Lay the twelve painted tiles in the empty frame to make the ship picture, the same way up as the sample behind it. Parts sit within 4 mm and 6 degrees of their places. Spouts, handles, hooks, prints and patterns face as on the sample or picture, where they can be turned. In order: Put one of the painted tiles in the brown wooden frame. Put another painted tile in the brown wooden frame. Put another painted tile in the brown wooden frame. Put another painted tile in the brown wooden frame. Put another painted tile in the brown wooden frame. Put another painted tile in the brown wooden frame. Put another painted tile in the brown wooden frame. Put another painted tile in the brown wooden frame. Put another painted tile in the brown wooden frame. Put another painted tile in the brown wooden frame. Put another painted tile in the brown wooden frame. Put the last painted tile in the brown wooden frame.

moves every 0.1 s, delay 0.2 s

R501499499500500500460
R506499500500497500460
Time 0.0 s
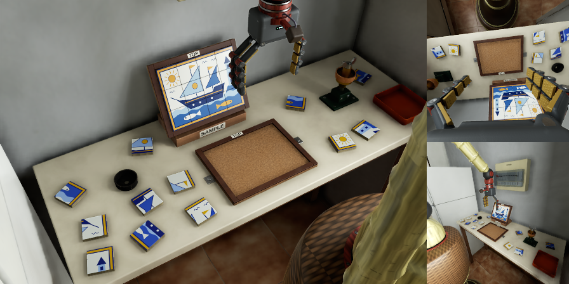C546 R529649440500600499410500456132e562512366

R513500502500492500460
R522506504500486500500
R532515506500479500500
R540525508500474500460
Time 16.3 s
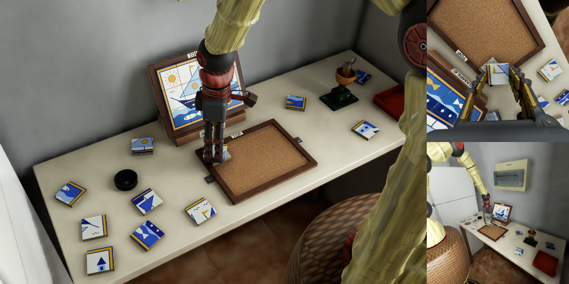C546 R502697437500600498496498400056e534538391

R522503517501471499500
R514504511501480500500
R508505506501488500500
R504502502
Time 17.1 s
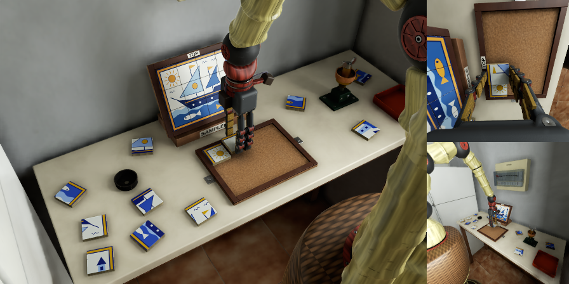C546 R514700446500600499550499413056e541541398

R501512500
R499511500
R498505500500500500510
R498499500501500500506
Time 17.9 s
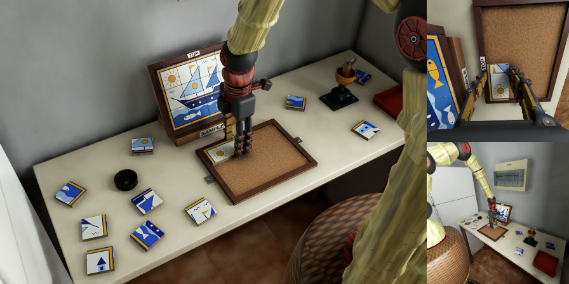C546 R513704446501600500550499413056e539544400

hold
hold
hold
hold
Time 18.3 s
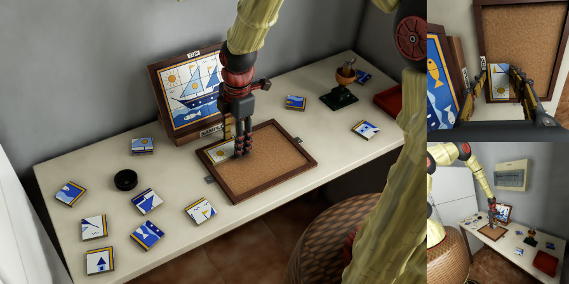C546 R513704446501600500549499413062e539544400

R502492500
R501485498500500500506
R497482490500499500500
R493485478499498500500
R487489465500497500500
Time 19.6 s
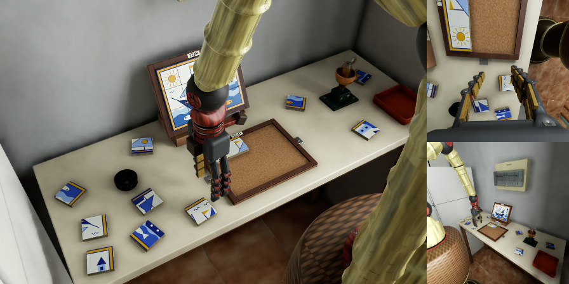C546 R496698405502600500559499419068e530534376

R495506485
R499504493
hold
hold
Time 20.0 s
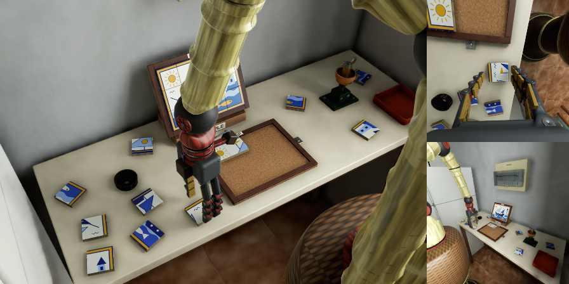C546 R492702395501600500561499420068e524535371

hold
R501505500
R501510500
R501509500
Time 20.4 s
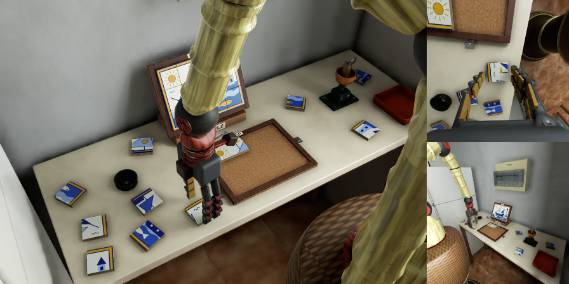C546 R492702395501600500561499420068e524536371

R500503500500500501484
R501500500
R502500499
hold
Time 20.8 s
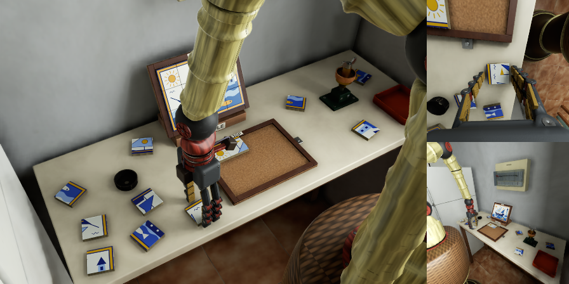C546 R492706395501600499561499420068e522538373

hold
hold
hold
hold
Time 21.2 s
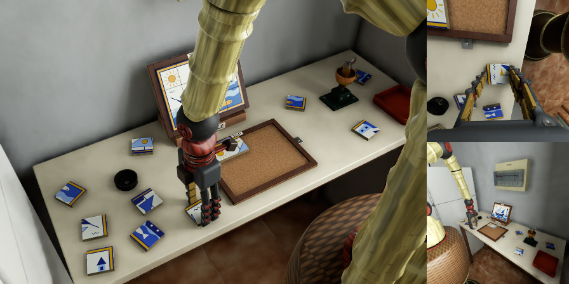C546 R492706395500600499561499420056e522539373

R501498500500500500493
R501498500500500500504
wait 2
R502492500
R502485501
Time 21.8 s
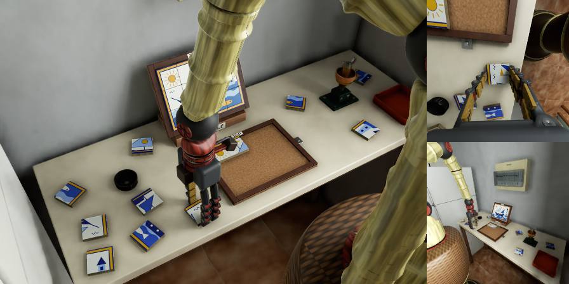C546 R492706395500600499561499420056e522539373

R506482508
R512483517500501500500
R520487530500502500500
R525489542500503499500
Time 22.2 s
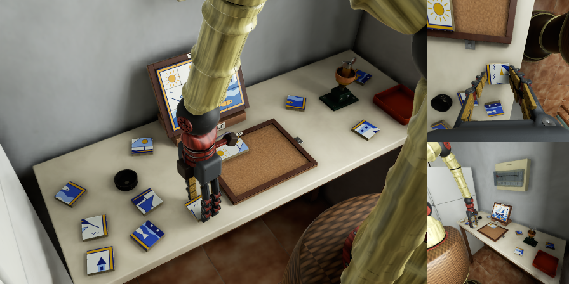C546 R492702396500600500561500420056e525535372

R530492550500504499500
R533493556501504500500
R535495557501504500500
R536497557501504499500
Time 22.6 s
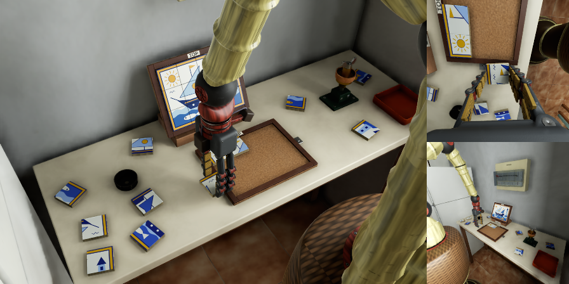C546 R502697412500600498557498418056e533534380

R534499555501503499500
R531500553501503499500
R527502544501503499500
R522503534501503500500
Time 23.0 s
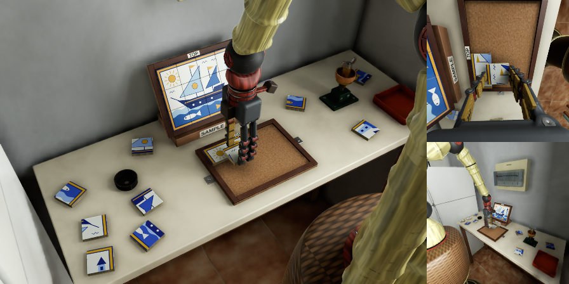C546 R516697436500600498553499415056e543536392

R515504523
R508504513
R504503504
R501500501
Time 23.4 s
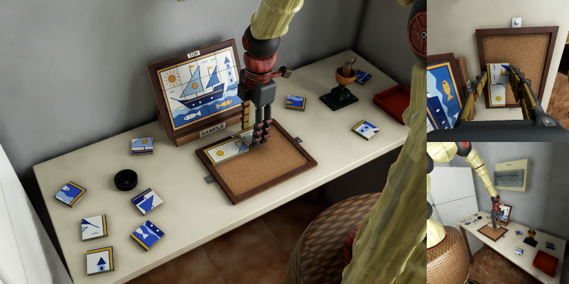C546 R525699452499600498550499413056e548540400

hold
hold
hold
R501506499
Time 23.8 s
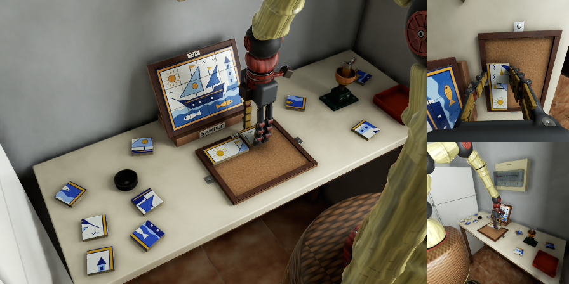C546 R526700453500600499550499413056e548541402

R500512499
R499511500
R497504501500500500510
R498500500500500500506
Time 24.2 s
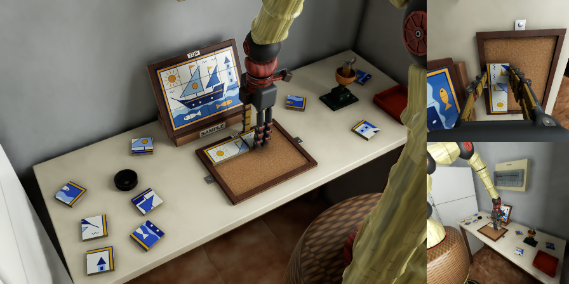C546 R526703453500600498550499413056e547543403

hold
hold
hold
R501499499500500500500
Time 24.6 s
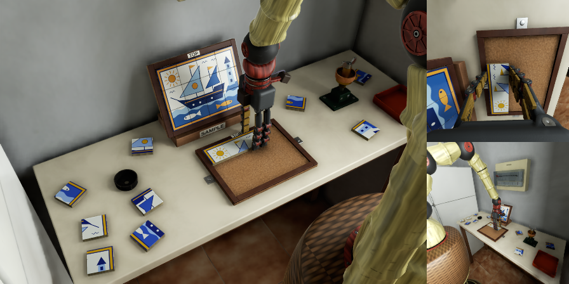C546 R525704453500600499550499413058e547545404

hold
hold
hold
hold
